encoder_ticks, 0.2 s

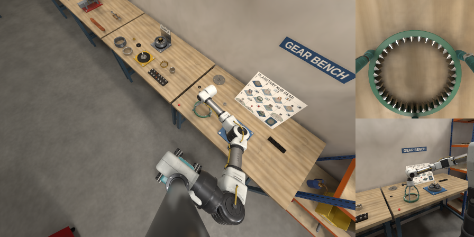R joints 69 -6 -93 63 71 -80 116, 582 165 14, 0 0 -100, 71 -70 0, 171, tips 0 -92 200, 78 47 200, -79 47 200. Torso joints 475. Base. Camera 23 32 1124, 29 22 -93, 60 -80 0
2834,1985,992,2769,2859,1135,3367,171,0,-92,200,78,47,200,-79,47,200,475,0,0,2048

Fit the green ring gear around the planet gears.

2840,1992,997,2785,2860,1126,3373,156,0,-54,206,28,15,204,-29,17,206,475,0,0,2048
